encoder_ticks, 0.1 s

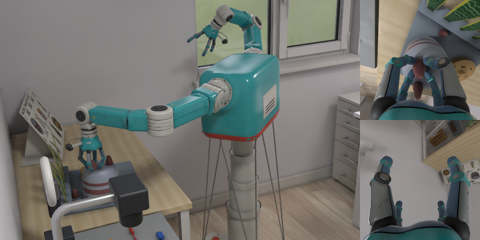R joints 97 91 -35 139 105 -98 30, 329 -278 434, 64 1 -76, 53 72 46, 126, tips 0 -73 123, 72 0 123, 0 72 123, -72 0 123. L joints 15 91 -13 86 91 -90 -156, 373 622 156, 1 1 -100, 91 41 1, 25, tips 0 18 123, 20 0 123, 0 -20 123, -19 0 123. Torso joints 438. Base. Camera -674 1853 920, 44 -82 -35, -89 -46 -5
3150,3087,1648,3633,3245,934,2384,126,0,-73,123,72,0,123,0,72,123,-72,0,123,2222,3087,1906,3024,3086,1022,275,25,0,18,123,20,0,123,0,-20,123,-19,0,123,438,0,0,2048

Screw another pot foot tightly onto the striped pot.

3150,3087,1648,3633,3245,934,2384,126,0,-73,123,72,0,123,0,72,123,-72,0,123,2222,3087,1905,3024,3086,1023,276,29,0,21,123,21,0,123,0,-22,123,-22,0,123,438,0,0,2048
